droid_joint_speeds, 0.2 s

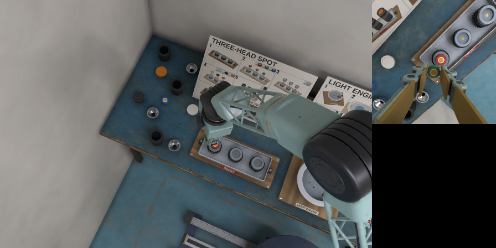R joints 31 34 111 1 35 -69, 636 -358 136, 0 1 -100, -61 79 1, 30. Torso joints 89. Base. Camera 571 40 1412, 12 -30 -95, -92 -40 1

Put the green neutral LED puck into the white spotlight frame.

[0.19, -0.20, 0.51, 0.05, -0.35, -0.19, 1.00, 0.000, 0.000, 0.000, 0.00]
